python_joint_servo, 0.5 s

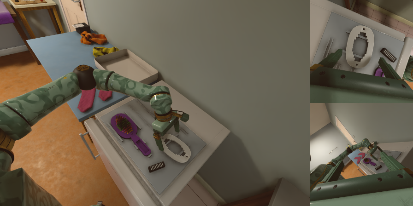R joints 22 56 20 128 -70 70 -29, 384 -196 335, 31 95 -5, 87 -30 -39, 110. L joints 96 35 -91 87 -106 78 -44, 560 137 64, 11 -39 -92, -95 -30 1, 110. Torso joints 275. Camera 300 -51 613, 42 53 -74, 84 -54 10
right.servo_j([0.376, 0.980, 0.348, 2.229, -1.228, 1.221, -0.504])
right.gripper.move(0.110)
left.servo_j([1.680, 0.609, -1.589, 1.520, -1.853, 1.368, -0.774])
left.gripper.move(0.110)
torso.move(0.275)

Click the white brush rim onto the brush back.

right.servo_j([0.378, 0.980, 0.346, 2.228, -1.227, 1.222, -0.505])
left.servo_j([1.679, 0.551, -1.589, 1.461, -1.860, 1.363, -0.761])
